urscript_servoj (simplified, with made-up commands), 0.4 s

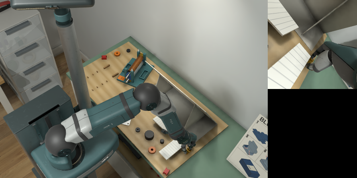R joints -70 66 96 -11 -25, 250 518 33, 21 -17 -96, 0 98 -17, 10, tips 15 29 124, 15 64 126, 7 43 66. Torso joints 855. Base. Camera 667 -139 1467, -49 38 -78, 64 77 -2
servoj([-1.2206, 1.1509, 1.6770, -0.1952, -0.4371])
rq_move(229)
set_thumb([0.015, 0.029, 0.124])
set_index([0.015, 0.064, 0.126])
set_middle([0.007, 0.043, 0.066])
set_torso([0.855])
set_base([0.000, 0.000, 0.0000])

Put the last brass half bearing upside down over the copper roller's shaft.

servoj([-1.2205, 1.0239, 1.7649, -0.1558, -0.4372])
rq_move(255)
set_thumb([0.016, 0.038, 0.122])
set_index([0.016, 0.055, 0.124])
set_middle([0.007, 0.044, 0.064])
set_base([0.000, 0.000, 0.0003])
